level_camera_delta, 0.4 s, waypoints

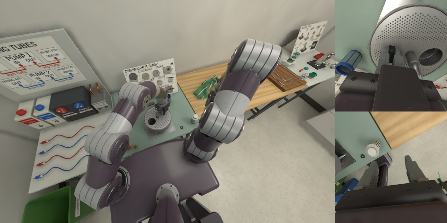R 288 605 398, 0 100 -1, 100 0 3, 63. L -36 723 412, 0 100 0, -77 0 -64, 13. Base. Camera 1692, 0 86 50, 100 0 0

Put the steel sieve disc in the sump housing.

R493503505500495500516 L500500500500499500510 B500500500
